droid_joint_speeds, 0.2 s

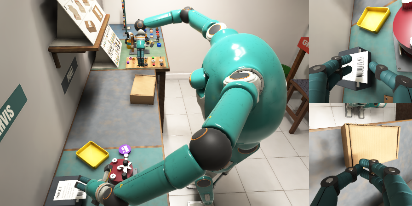R joints 68 86 -62 82 123 -77 -84, 471 -388 146, -6 45 -89, 1 89 45, 0, tips 0 -4 145, 12 6 146, -12 5 146. L joints 90 88 -117 79 20 32 101, 568 442 114, 61 -50 -61, -74 -10 -66, 32, tips 0 25 145, 12 -24 147, -12 -24 147. Torso joints 454. Base. Camera 302 842 838, 5 -77 -63, -100 -7 0

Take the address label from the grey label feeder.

[0.00, 0.00, 0.00, -0.01, 0.00, 0.00, 0.00, 1.00, 0.000, 0.000, 0.000, 0.000, 0.000, 0.000, 0.000, 0.000, 0.000, -0.26, -0.18, 0.14, -0.19, 0.17, 0.03, -0.17, 0.75, 0.000, 0.000, 0.000, 0.000, 0.000, 0.000, 0.000, 0.000, 0.000, 0.000, 0.000, 0.000, 0.00]
